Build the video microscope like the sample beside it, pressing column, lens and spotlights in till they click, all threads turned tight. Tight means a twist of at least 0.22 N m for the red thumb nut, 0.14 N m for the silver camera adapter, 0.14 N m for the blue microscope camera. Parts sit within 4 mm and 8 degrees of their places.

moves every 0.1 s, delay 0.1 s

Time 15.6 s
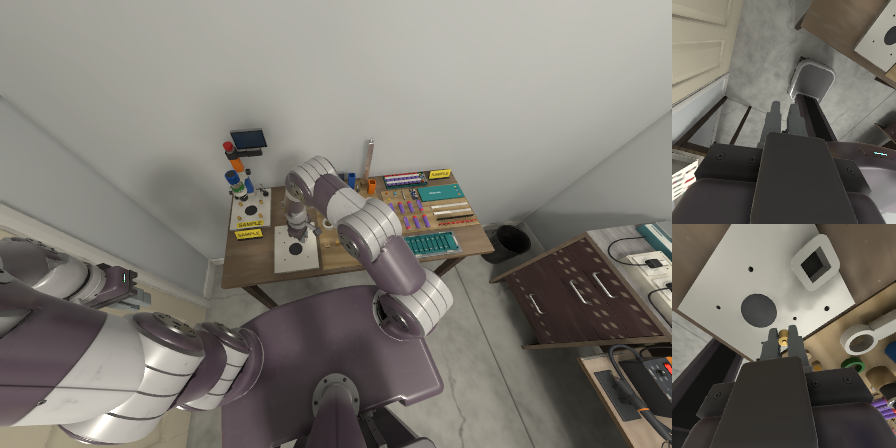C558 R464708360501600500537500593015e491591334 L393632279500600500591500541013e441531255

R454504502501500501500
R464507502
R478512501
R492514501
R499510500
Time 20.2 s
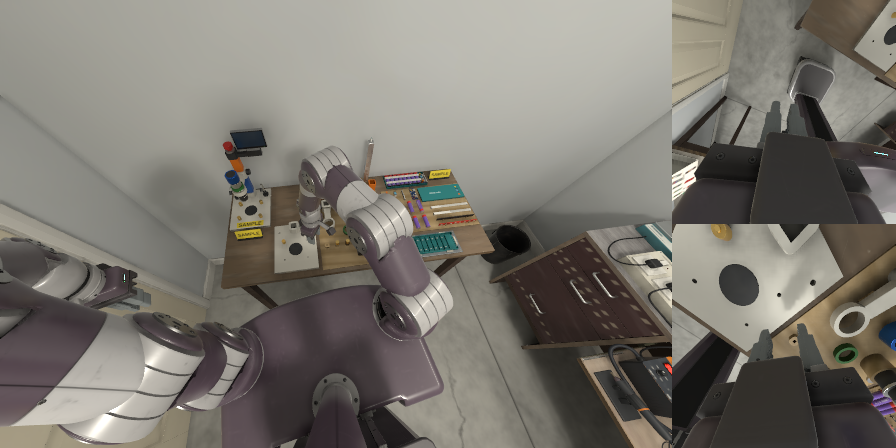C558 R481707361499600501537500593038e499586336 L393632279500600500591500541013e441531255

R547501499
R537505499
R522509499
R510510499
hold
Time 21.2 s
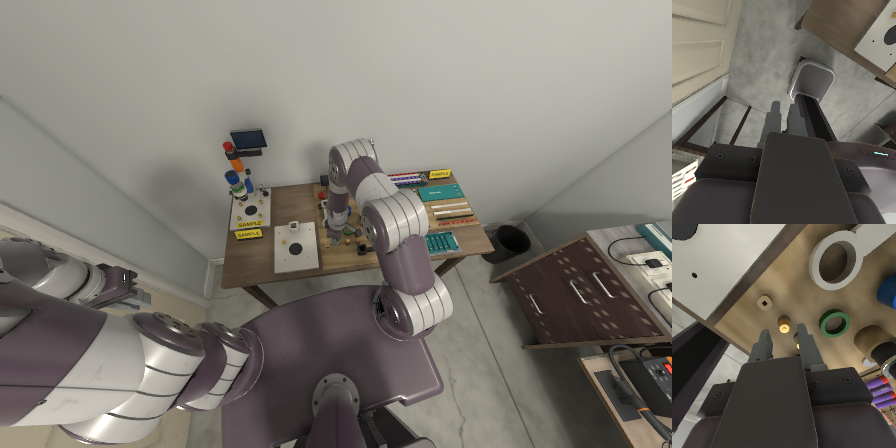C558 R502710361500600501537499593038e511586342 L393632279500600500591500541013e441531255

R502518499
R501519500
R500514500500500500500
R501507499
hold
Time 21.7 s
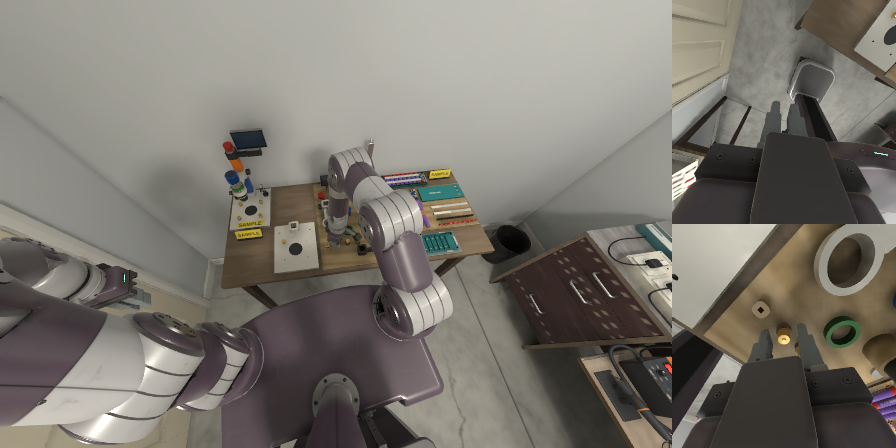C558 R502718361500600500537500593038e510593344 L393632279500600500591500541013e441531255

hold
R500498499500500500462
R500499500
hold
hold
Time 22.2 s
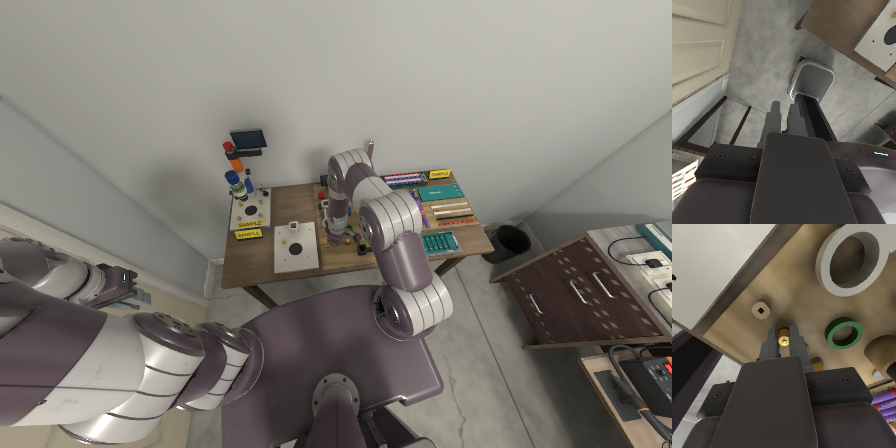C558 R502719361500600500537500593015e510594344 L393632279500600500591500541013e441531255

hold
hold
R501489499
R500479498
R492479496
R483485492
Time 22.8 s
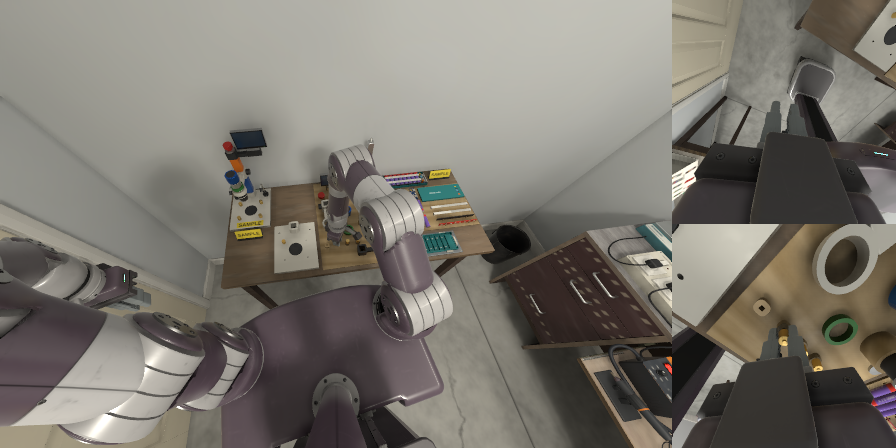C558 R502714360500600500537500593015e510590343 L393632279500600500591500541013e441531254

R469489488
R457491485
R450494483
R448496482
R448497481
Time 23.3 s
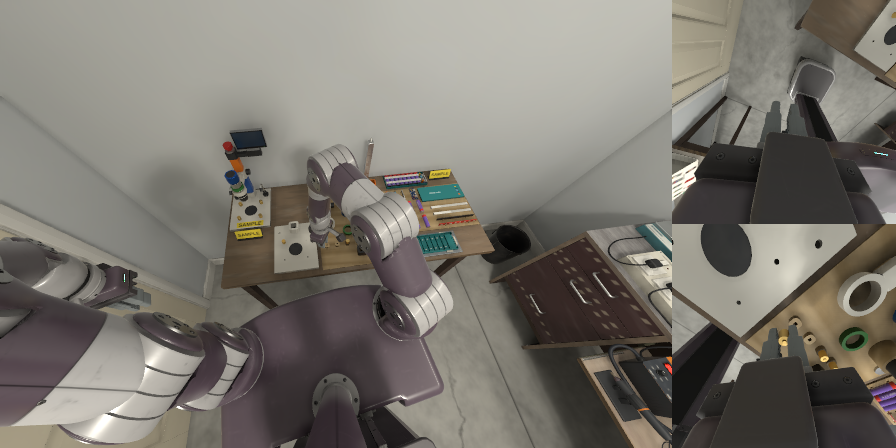C558 R485709354501600500538499593015e498586335 L393632279500600500591500541013e441531255

R449498481
R449500481
R450502482
R456505484
R465508487
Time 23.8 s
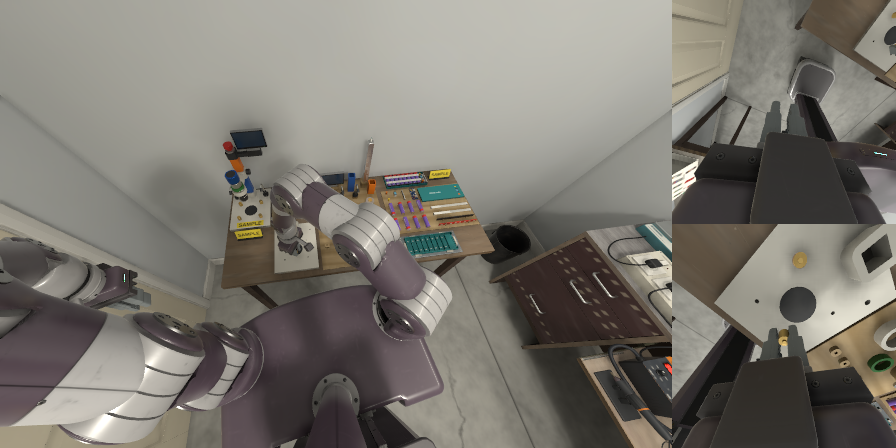C558 R458709345501600500537500593015e483590324 L393632279500600500591500541013e441531255

R480512492
R492514497
R499510499
hold
hold
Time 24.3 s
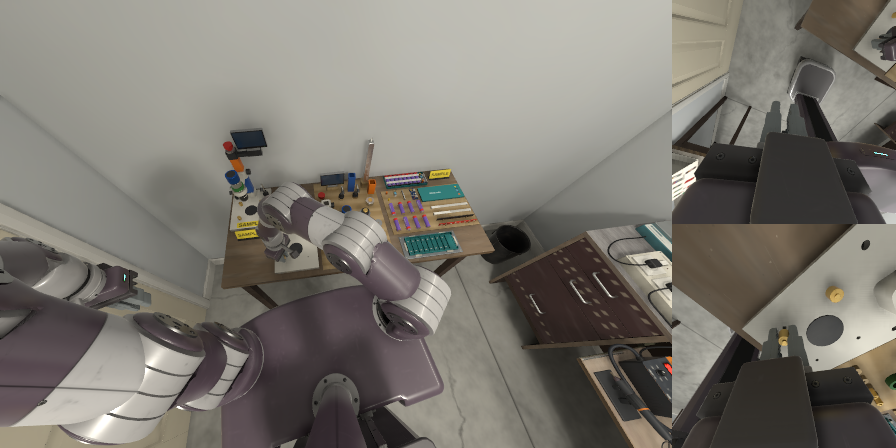C558 R447714341500600500537500593015e478597321 L393632279500600500591500541013e442531255

hold
hold
R502501500501500501500
R502503501
R502504500
R501504500
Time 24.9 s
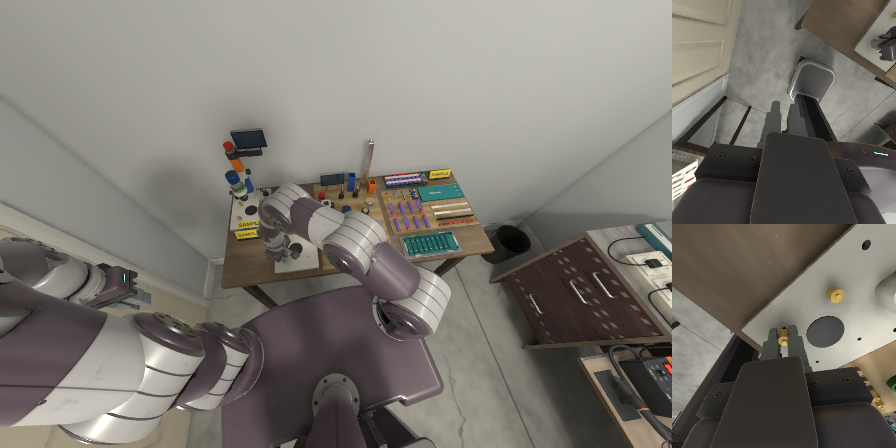C558 R448715341499600501537500593015e478598321 L393632279500600500591500541013e442531255

R501505499
R501505499
R501505500
R501505500
hold
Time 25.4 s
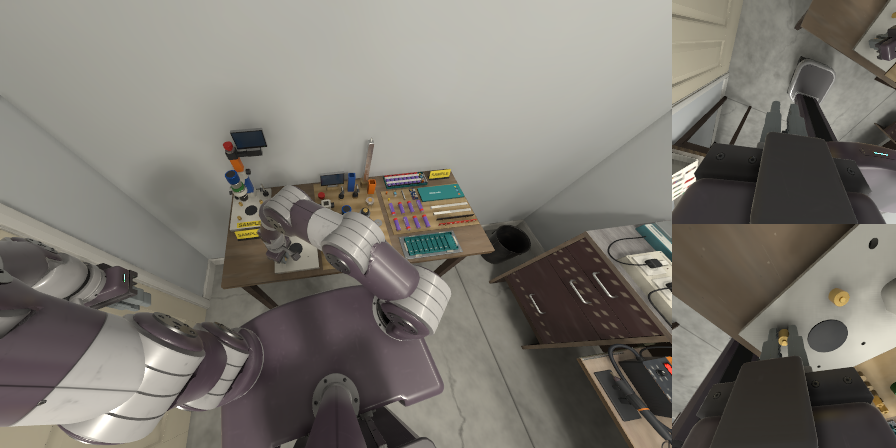C558 R448718341499600501537500593015e477601321 L393632279500600500591500541013e442531255

hold
hold
R501499500
hold
hold
hold
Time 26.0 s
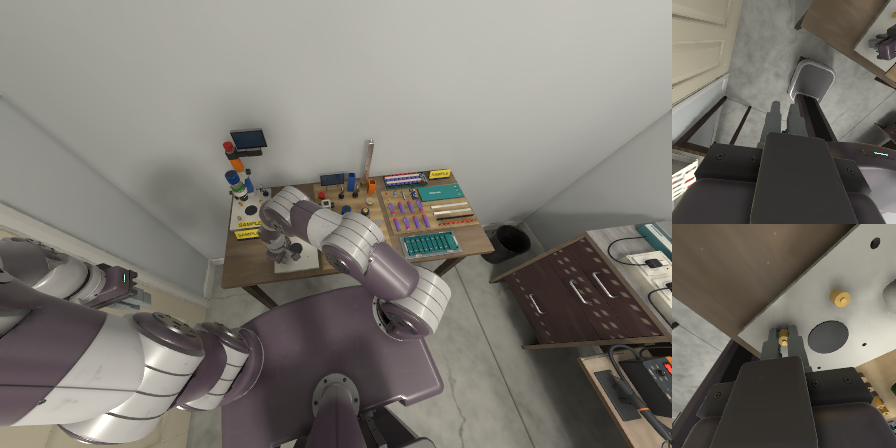C558 R448719341499600500537500593015e477601321 L393632279500600500591500541013e442531255

hold
hold
hold
hold
R501499499500500500515
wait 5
R501498500
R502491500
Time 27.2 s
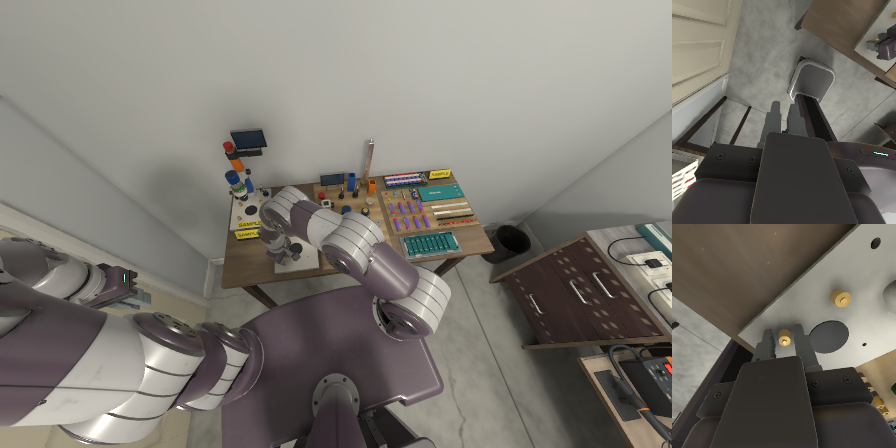C558 R448719341499600500537500593030e477601321 L393632279500600500591500541013e442531255

R503482500
R509477501
R517477504
R531480509
R543484512
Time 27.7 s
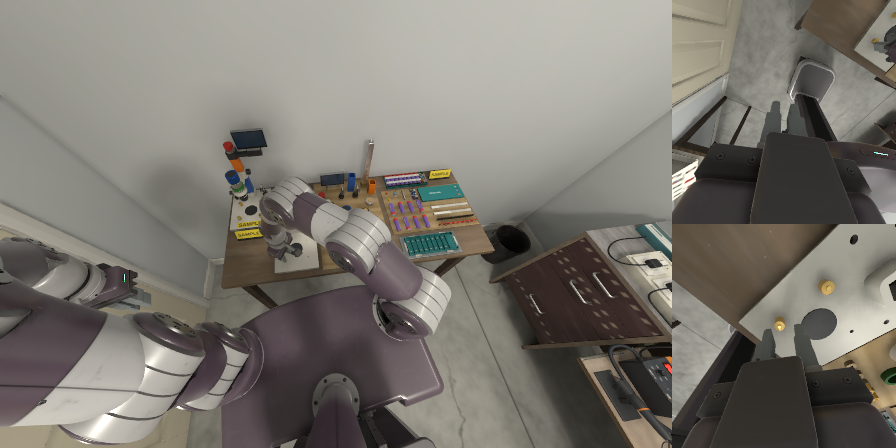C558 R451710342499600501537500593030e480592322 L393632279500600500591500541013e442531255

R549488514
R551492514500500499508
R552495515
R551497515
R552498515
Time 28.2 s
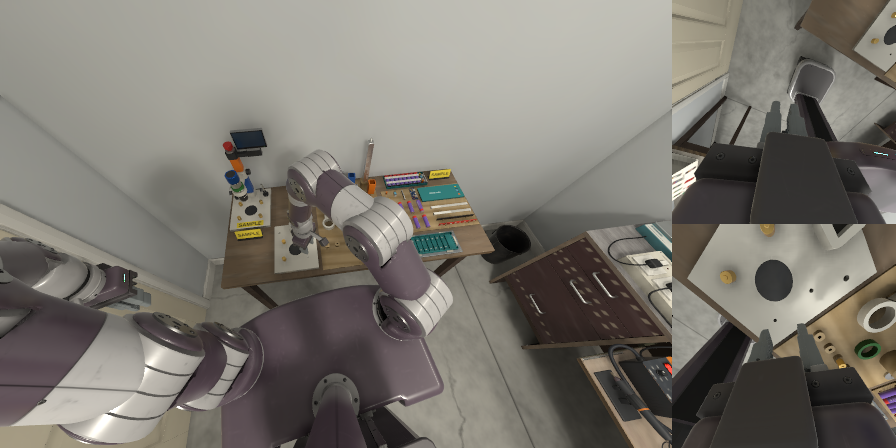C558 R475705350499600501538500593038e493583330 L393632279500600500591500541013e441531255

R552499515
R552501515
R551503515
R547505513
R540507511
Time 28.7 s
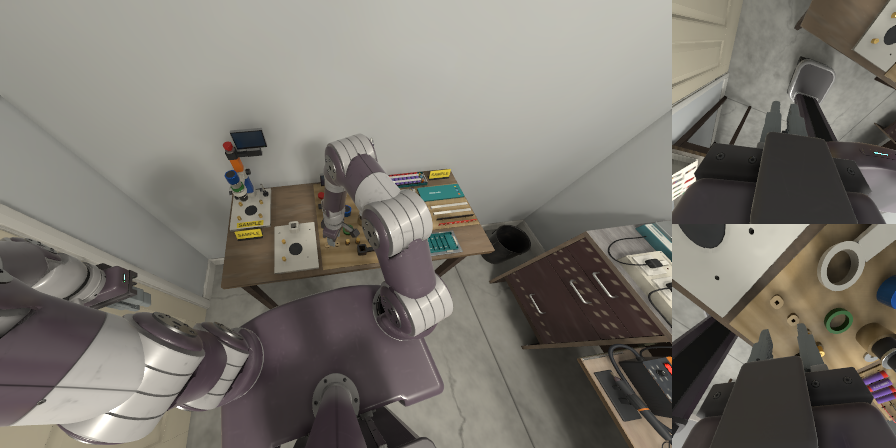C558 R501705358499600501537500593038e511581339 L393632279500600500591500541013e441531255

R526510508
R513512504500499499500
R505509501
R502503500500500500500
hold
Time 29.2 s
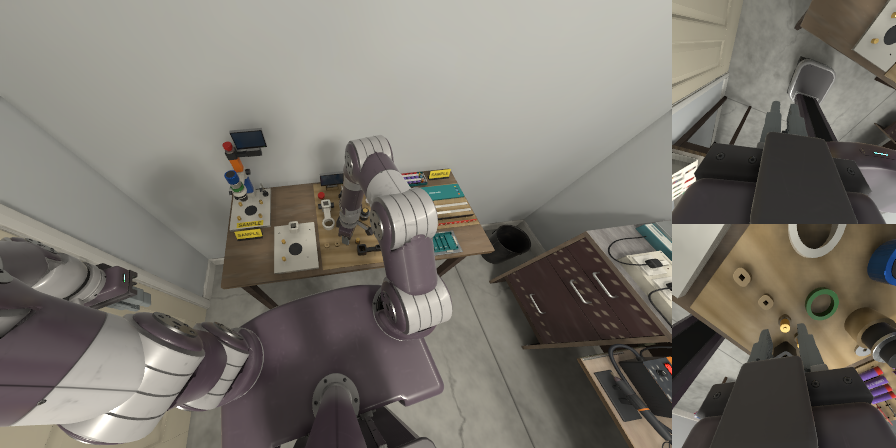C558 R513710362500600500537500593038e519585344 L393632279500600500591500541013e441531255

hold
R501509499
R502518500
R502520500
R501516500
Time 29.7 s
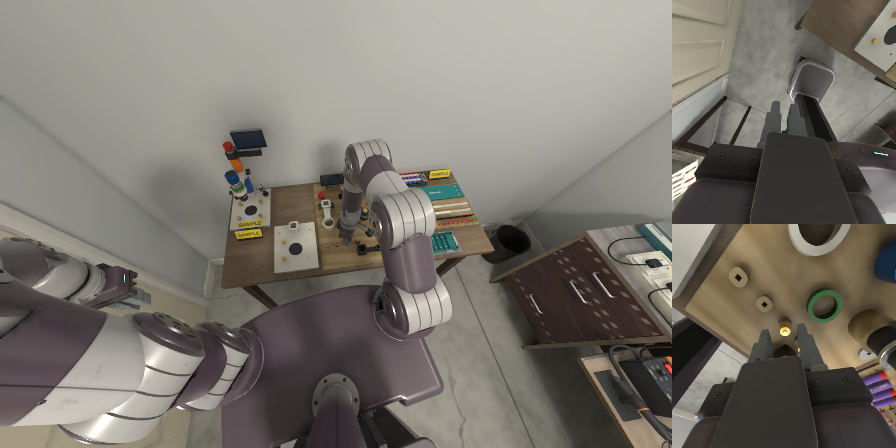C558 R514714362500600500537500593038e519589345 L393632279500600500591500541013e441531255

R500509499
hold
hold
R501499499500500500462
hold
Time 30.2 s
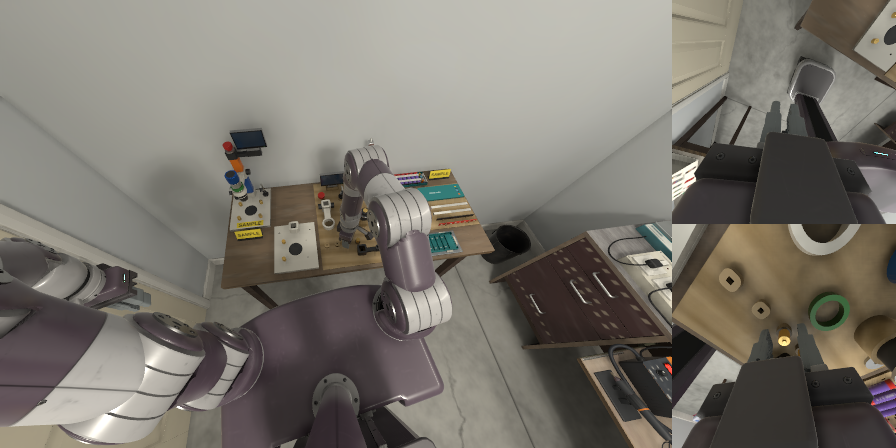C558 R514719362500600500537500593038e519593346 L393632279500600500591500541013e441531255

hold
hold
hold
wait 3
R500499499
hold
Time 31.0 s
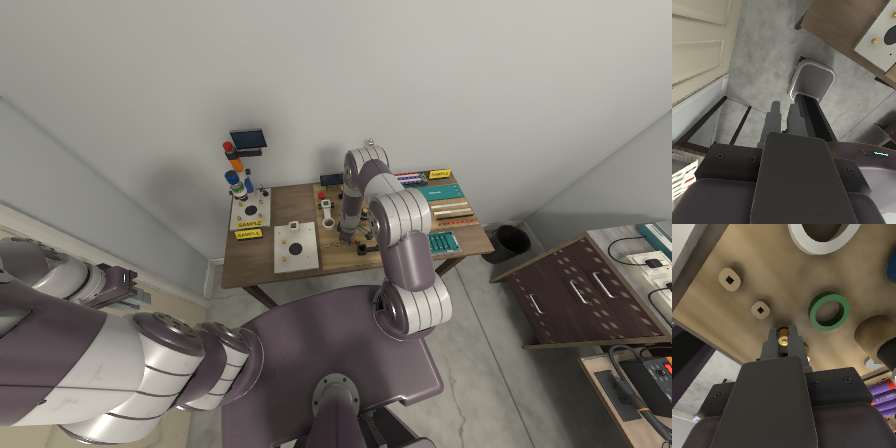C558 R514719362500600500537500593015e519593346 L393632279500600500591500541013e441531255

R500499499
hold
hold
R500488499
R499479499
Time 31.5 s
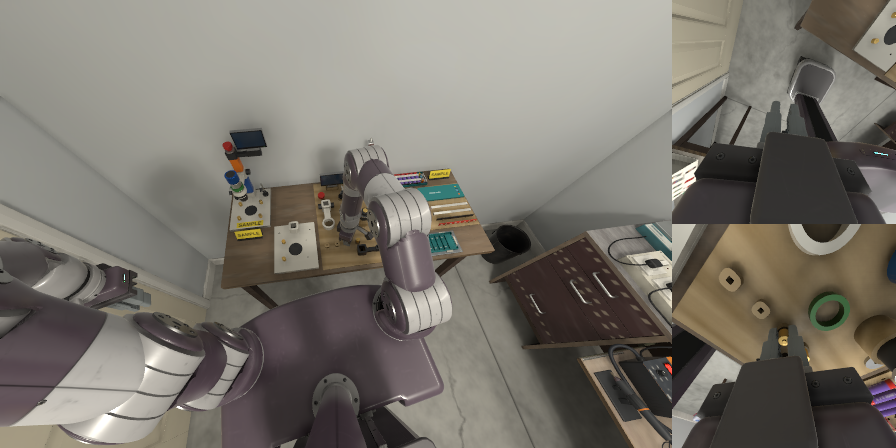C558 R514718362500600500537500593015e519593346 L393632279500600500591500541013e441531255

R492479499
R483484500
R468488501
R456491502
R449494502500500500500
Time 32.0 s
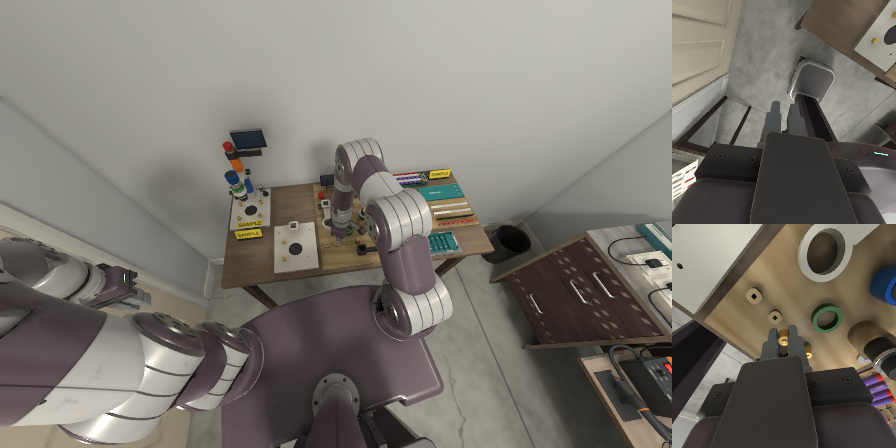C558 R503709363500600500537500593015e514586343 L393632279500600500591500541013e441531255

R446496503
R446499502
R447501502
R454504502
R464508502
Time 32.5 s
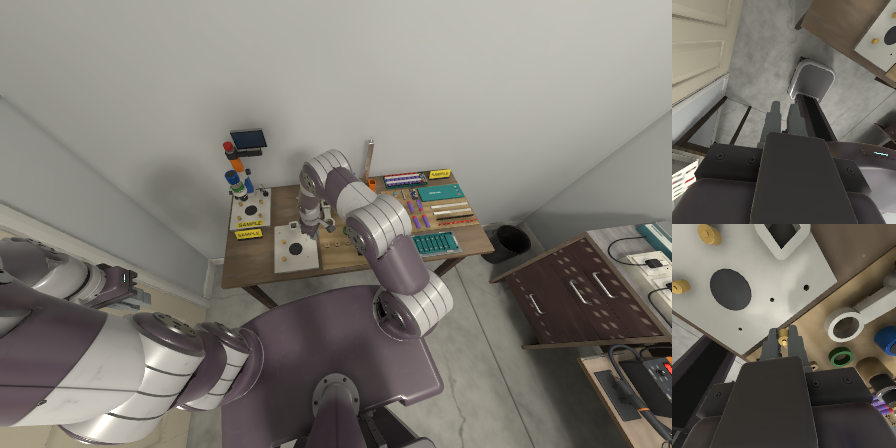C558 R476709364501600500537500593015e497589337 L393632279500600500591500541013e441531255

R480513501
R493515500
R499510500
hold
hold
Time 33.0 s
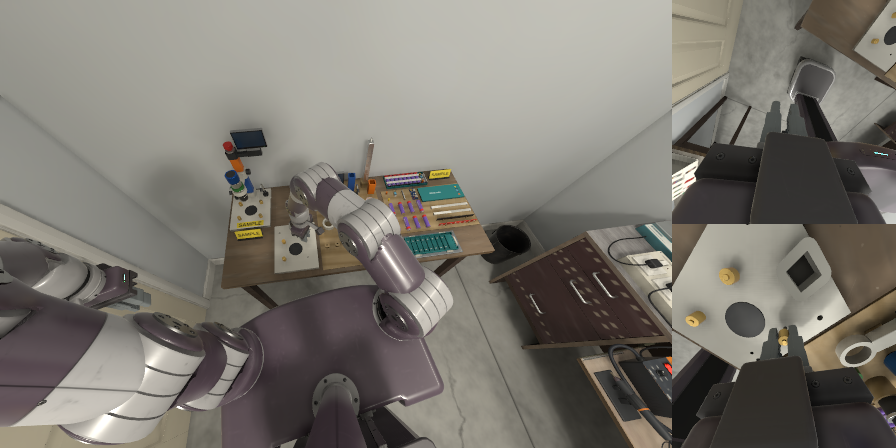C558 R468714364500600500537500593015e492598336 L393632279500600500591500541013e441531254

hold
R502500499501500500500
R503501500
R503502500501500501500
R502503500
R501505500
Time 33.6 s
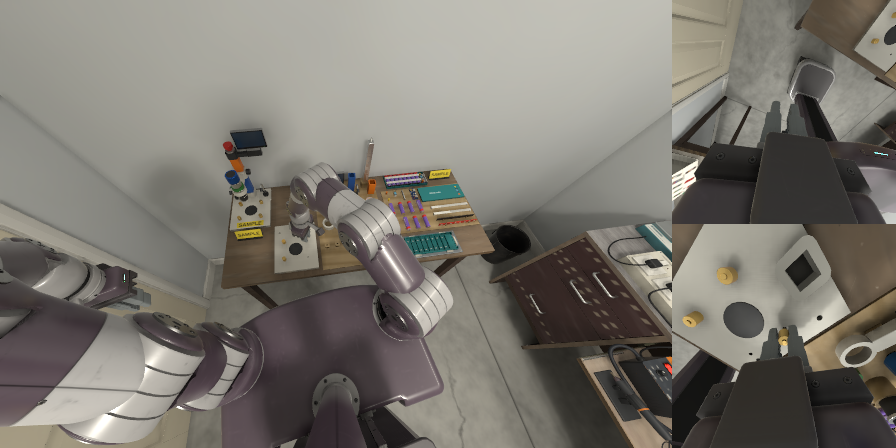C558 R468715364500600501537499593015e492598336 L393632279500600500591500541013e441531255

R501505500
R501505499
R500505499
R500505500
R500503500
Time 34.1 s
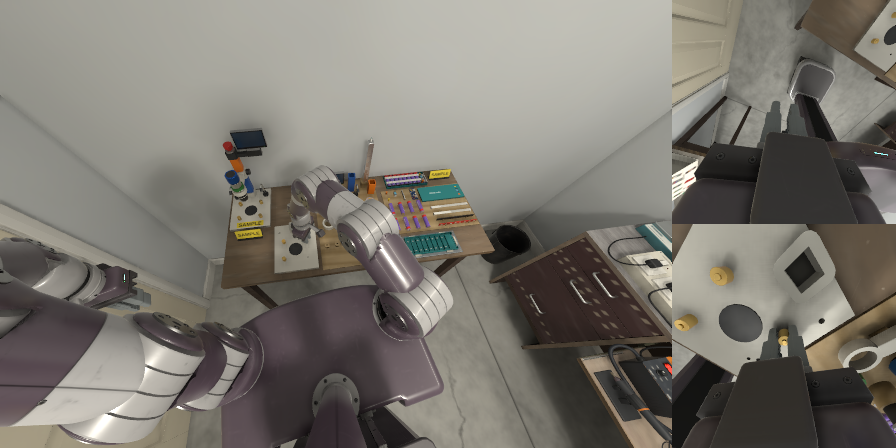C558 R468718364499600501537499593015e492601336 L393632279500600500591500541013e441531255

hold
R501499499
hold
hold
hold
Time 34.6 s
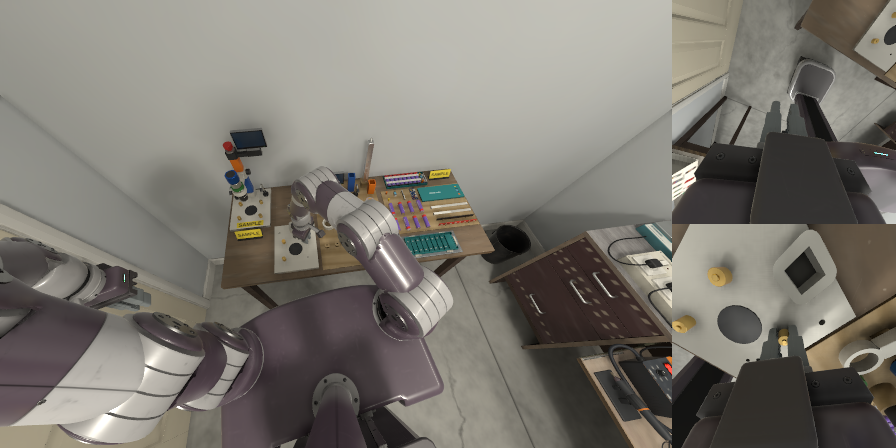C558 R469719365499600501537499593015e492601336 L393632279500600500591500541013e441531255

hold
hold
R500499500500500500515
hold
R501499499
hold
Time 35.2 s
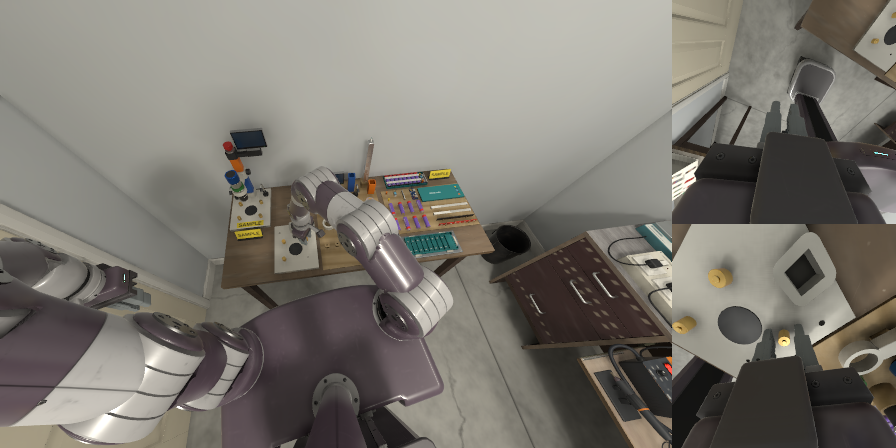C558 R468719365499600501537499593030e492601336 L393632279500600500591500541013e441531255

R502492499
R502480499500502500500
R506470499500506500500
R513465498500513500500
R523467498500518500500
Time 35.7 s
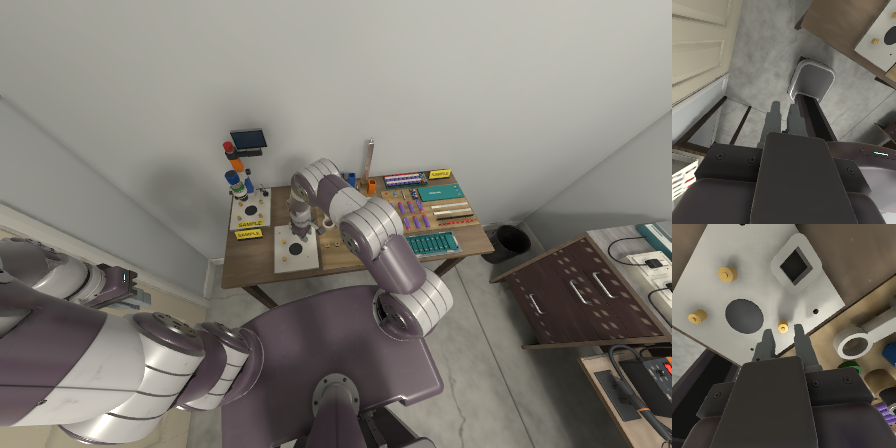C558 R470710364499600502543499590030e493594335 L393632279500600500591500541013e441531255

R532472499499519500500
R539480499499519500500
R542486499499520499500
R543491498499520499508
R544495498500519499500
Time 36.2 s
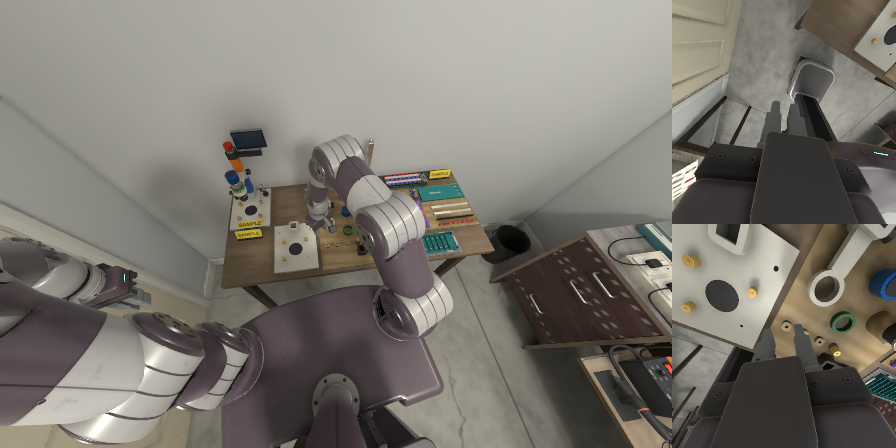C558 R487698364500600501571500570030e503580336 L393632279500600500591500541013e441531255

R544498498500519500500
R544501498500520500500
R544504498499520499500
R543507498499519499500
R541512498500519500500
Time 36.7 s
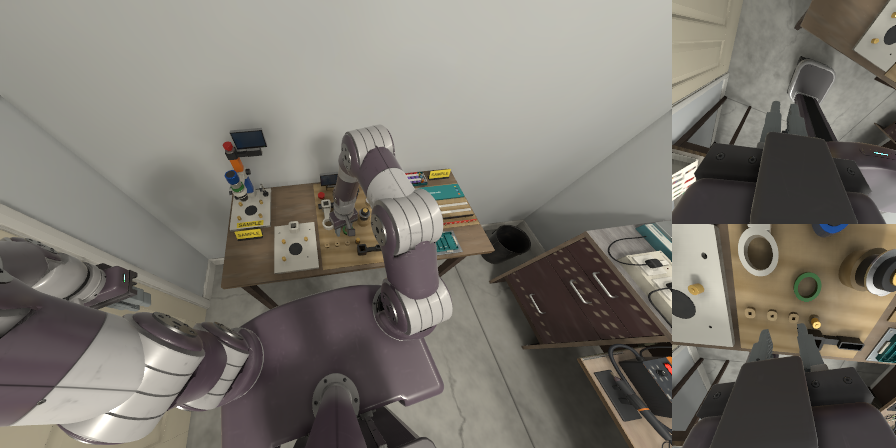C558 R510699364500600500591500541038e517576340 L393632279500600500591500541013e441531255

R538517498500519500500
R530520499500516499500
R517522500500511499500
R507518499500506499500
hold
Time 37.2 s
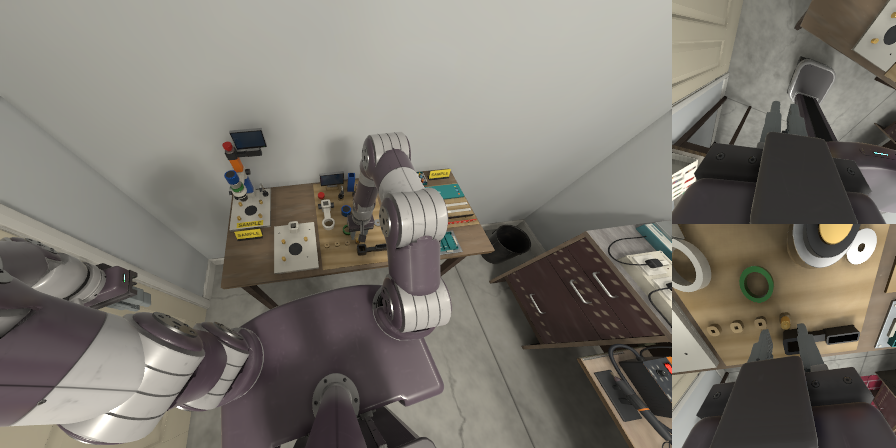C558 R524709364500600499599500515038e528583345 L393632279500600500591500541013e441531255

R500501499500501500500
R500499499
hold
hold
R501509499501499500500
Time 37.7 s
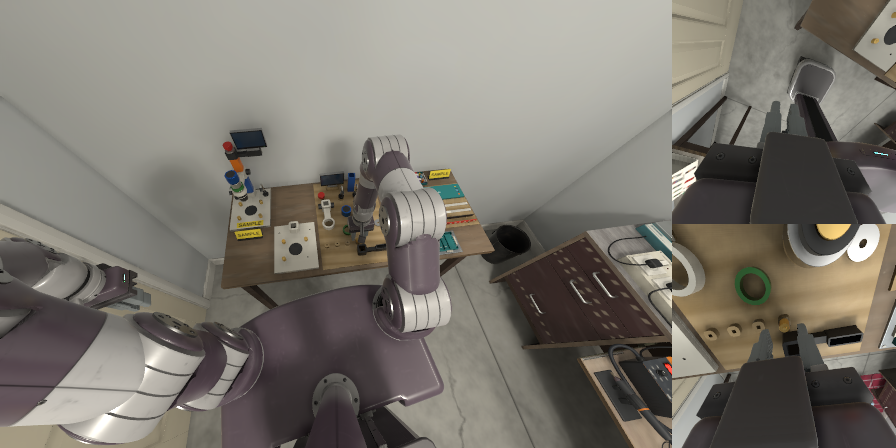C558 R525710364500600499599500514038e528585346 L393632279500600500591500541013e441531255

R501518499
R501520499
R501516500
R501509499
R500503499
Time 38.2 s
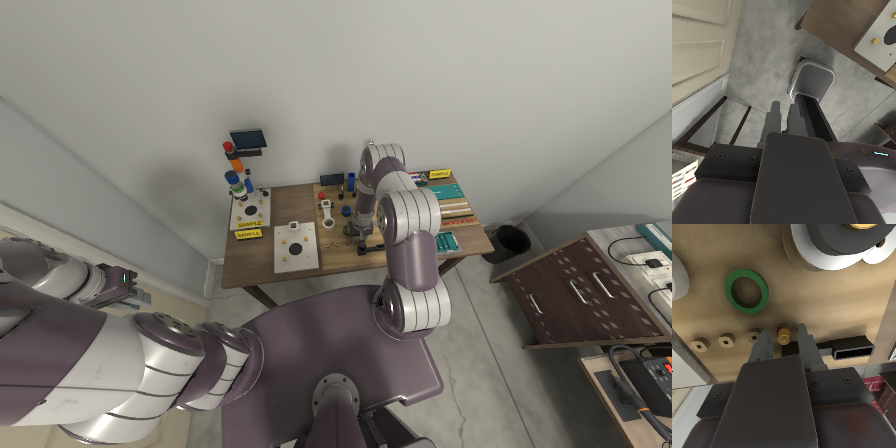C558 R525718364500600500599500515038e528592347 L393632279500600500591500541013e441531255

hold
R500499499500500500462
hold
hold
hold
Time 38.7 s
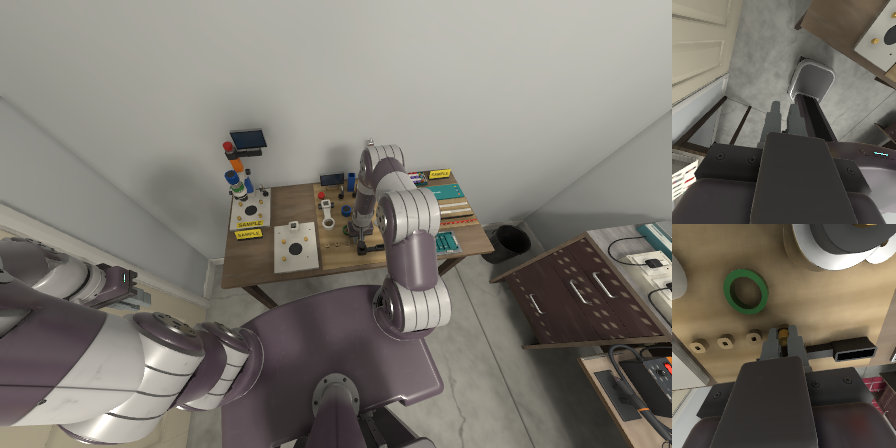C558 R525719364500600500599500515015e528593348 L393632279500600500591500541013e441531255

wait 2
R501489499
R499479499
R492478497
R484484493
R470489488
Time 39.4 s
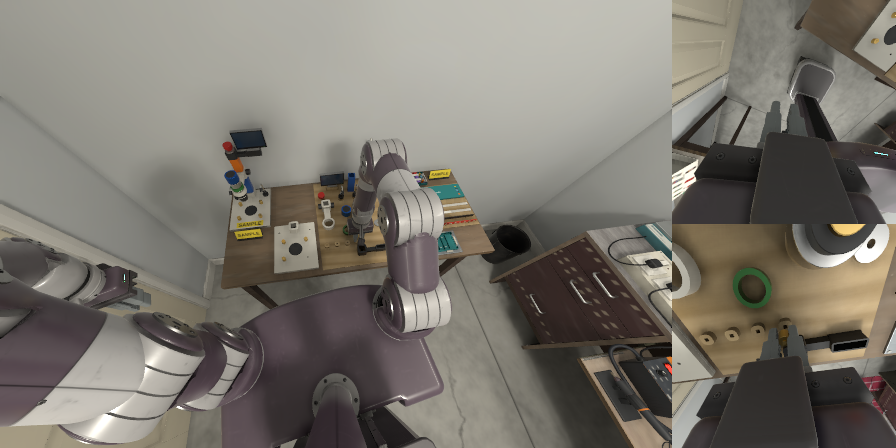C558 R523713363500600500599500515014e527587346 L393632279500600500591500541013e441531255

R458492485
R451494482500500500500
R449495482
R449497482
R449498481
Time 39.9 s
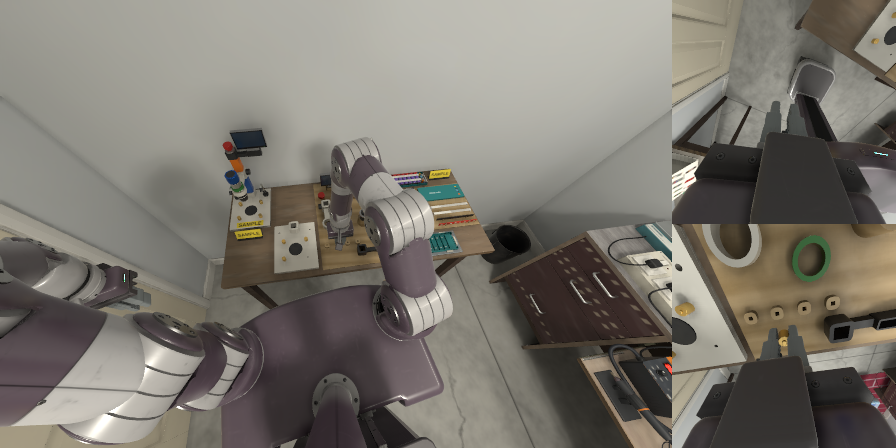C558 R502709356501600500599499514014e510584339 L393632279500600500591500541013e441531255

R449500481
R450502482
R457505484
R466507488
R480512493500501501500
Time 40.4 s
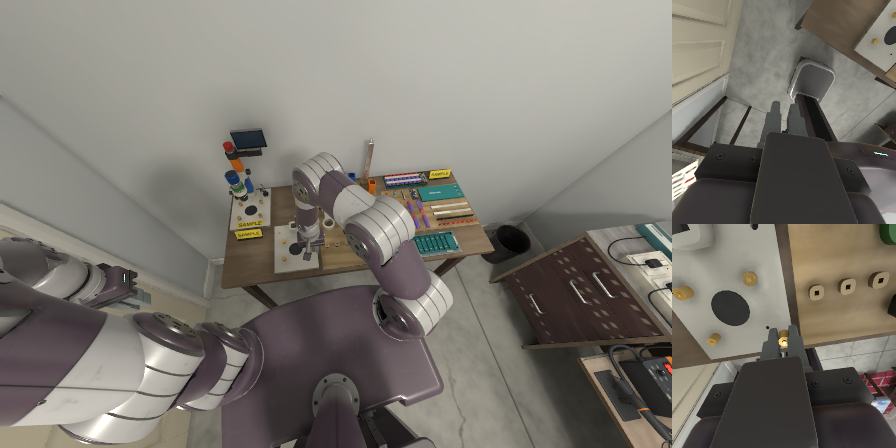C558 R477709347501600500599499515014e492586329 L393632279500600500591500541013e441531255

R492514497
R499510499
hold
hold
hold
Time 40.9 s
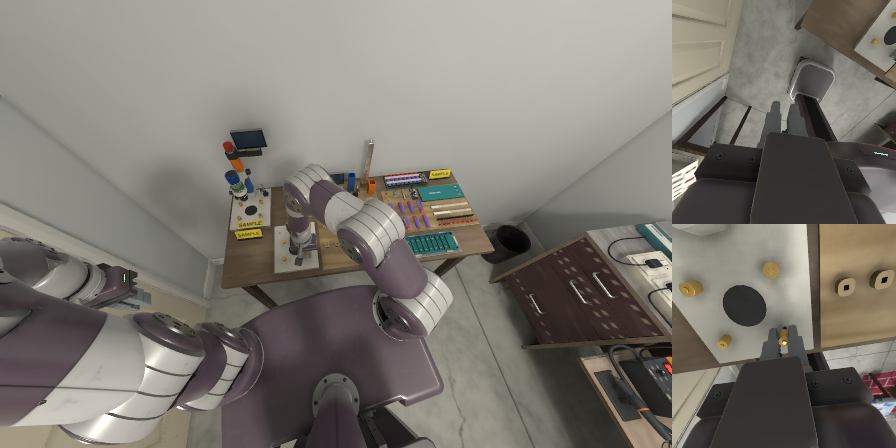C558 R471715345500600500599500514014e488591328 L393632279500600500591500541013e441531255

hold
R503501499501500500500
R503502499501500501500
R502504499
R502505499
R501505499
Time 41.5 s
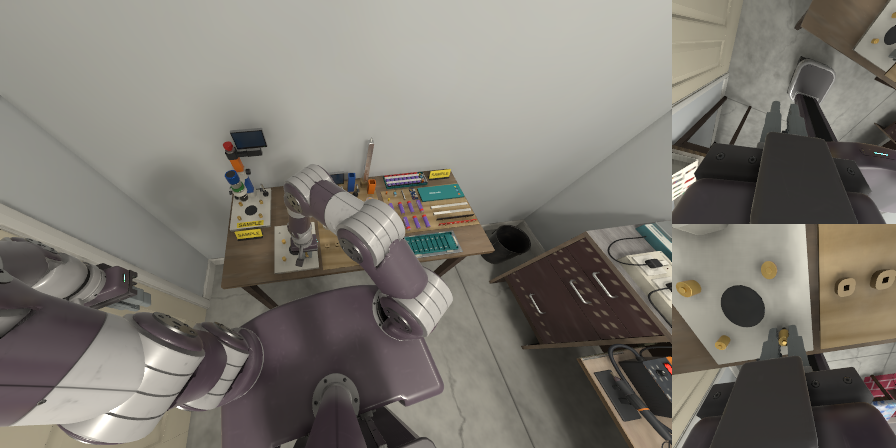C558 R471716345499600501599501514014e488592328 L393632279500600500591500541013e441531255

R501505500
R501505500
R501505499
R501503499
hold
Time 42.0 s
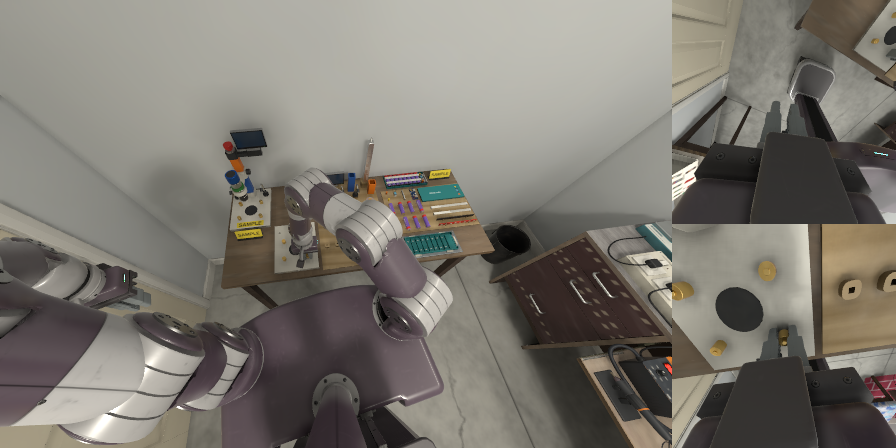C558 R471719345499600501599501514014e488595329 L393632279500600500591500541013e441531255

hold
R501501500500500500516
hold
hold
hold
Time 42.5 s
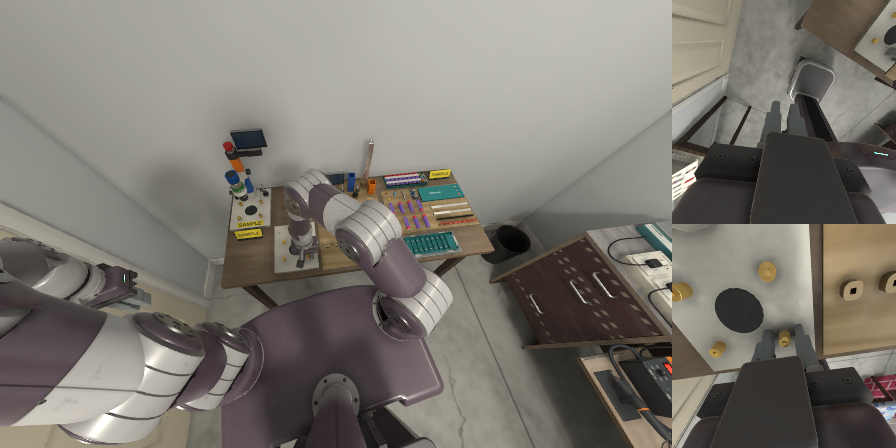C558 R471719345499600501599501514030e488596329 L393632279500600500591500541013e441531255

R502496499
R502484499
R502471502501499500500
R505460510501498500500
R510455519502497500520
R514455528502497500500
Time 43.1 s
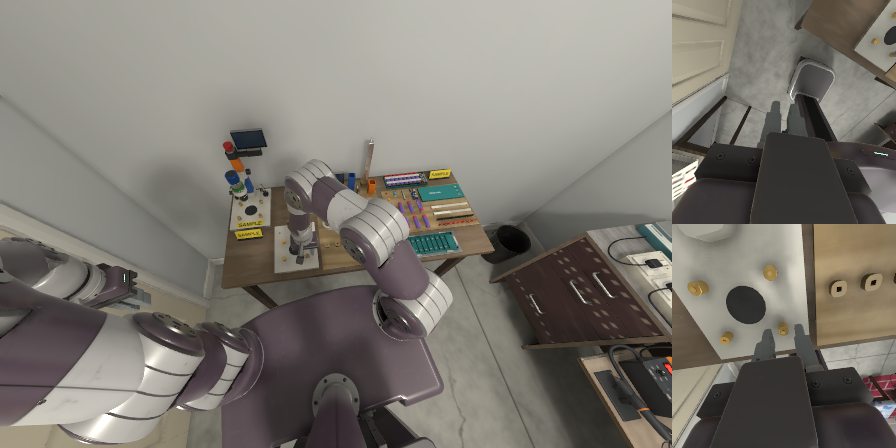C558 R472709347499600502599501515030e491586328 L393632279500600500591500541013e441531255

R516458535502497500500
R517460539502497500500
R516464537502497500500
R513470530502498500500
R510477522
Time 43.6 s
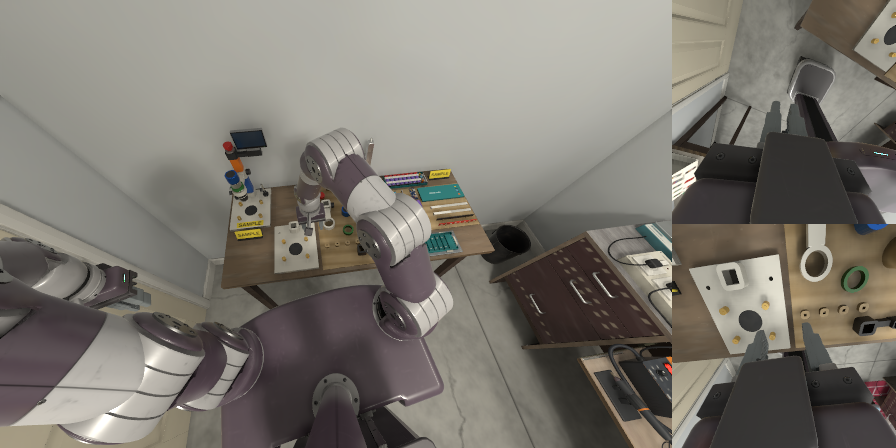C558 R479687364498600506598501521050e502571330 L393632279500600500591500541013e441531255

R506487511501499499500
hold
hold
hold
R501496499 L501496499
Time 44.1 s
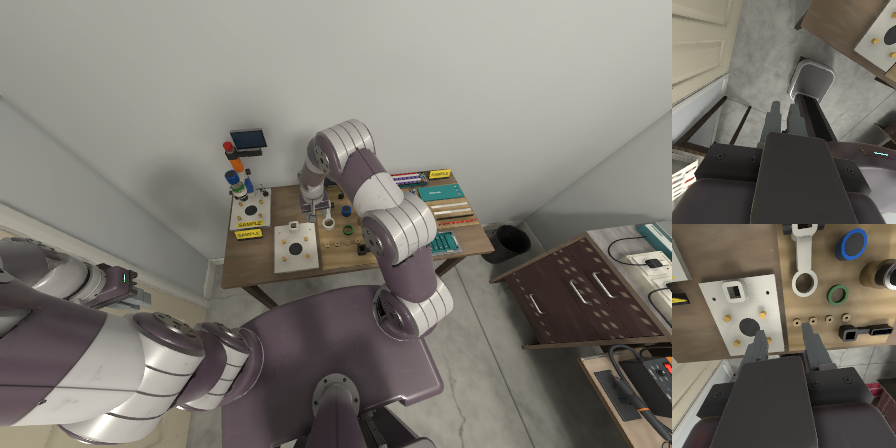C558 R482681370499600507598500522050e505568331 L393632279500600500591500541013e441531255

R501489499e500490500 L501489499e501491500
R501481499e500482500 L502481499e500482500
R501478499e500478501 L502478499e499477501
R501480499e499480502 L501481499e498479501
R501487499e499487501 L501487499e498485501
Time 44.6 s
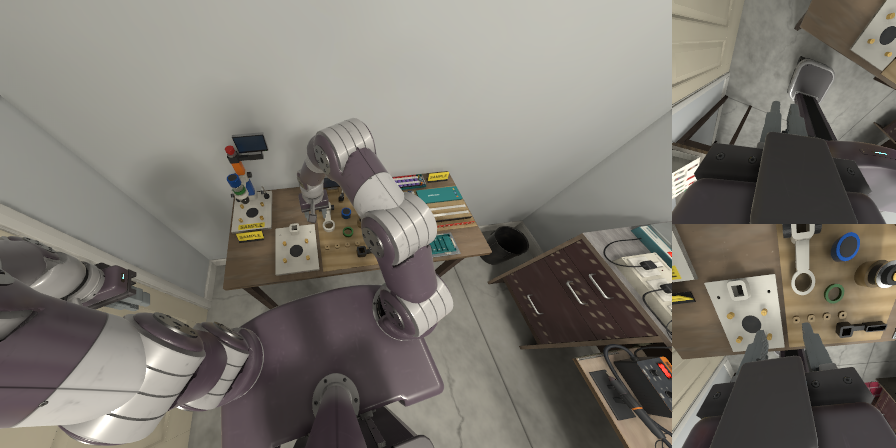C558 R482681370499600507598500522050e505568331 L393631279500600500591500541013e442531254

hold
hold
hold
hold
hold
